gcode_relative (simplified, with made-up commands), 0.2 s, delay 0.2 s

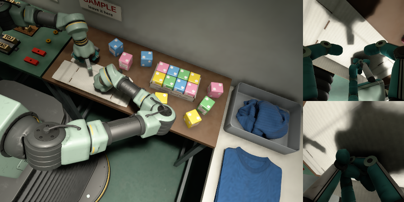R 425 -108 -8, 15 43 -89, -83 -44 -35, 37, tips 0 29 91, -18 -11 121, 16 -24 105. L 476 -41 79, -1 -4 -100, 94 -34 0, 44, tips 0 30 132, 26 -15 132, -26 -15 132. Base. Camera 5 -469 907, 44 8 -90, 36 -93 9

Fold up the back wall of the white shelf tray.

T1 G91 G1 X0.0 Y0.0 Z0.0 A0.0 B0.0 C0.0 S22.1
T1 M100 (middle) -0.5 0.5 -0.5
T2 G91 G1 X14.8 Y-4.9 Z-0.5 A2.0 B0.1 C16.1 S44.2
